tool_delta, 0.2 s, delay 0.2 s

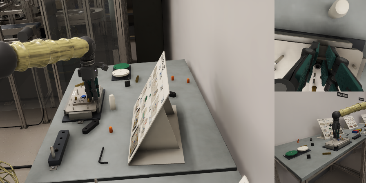R -253 599 1300, 0 100 0, -14 0 -99, 16. Base. Camera 672, -3 42 91, 100 8 0

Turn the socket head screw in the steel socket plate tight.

R495488500500500424500 B500500500
